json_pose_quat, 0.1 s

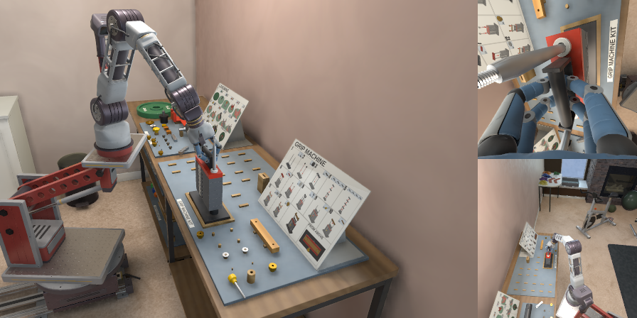R 755 -326 237, 35 15 -93, -91 -19 -37, 0, tips 18 -6 143, 18 3 144, -18 9 145, -18 -1 143. Base. Camera 830 -1467 798, 2 90 -44, 100 0 4
{"arm": {"position": [0.755, -0.326, 0.237], "rotation": [0.171, -0.766, 0.613, -0.090], "gripper": 0.000, "thumb": [0.018, -0.006, 0.143], "index": [0.018, 0.003, 0.144], "middle": [-0.018, 0.009, 0.145], "ring": [-0.018, -0.001, 0.143]}, "base": [0.000, 0.000, 0.000]}

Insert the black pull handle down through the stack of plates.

{"arm": {"position": [0.756, -0.326, 0.236], "rotation": [0.170, -0.766, 0.613, -0.089], "thumb": [0.019, 0.008, 0.135], "index": [0.018, -0.018, 0.129], "middle": [-0.018, -0.016, 0.129], "ring": [-0.018, 0.019, 0.129]}}
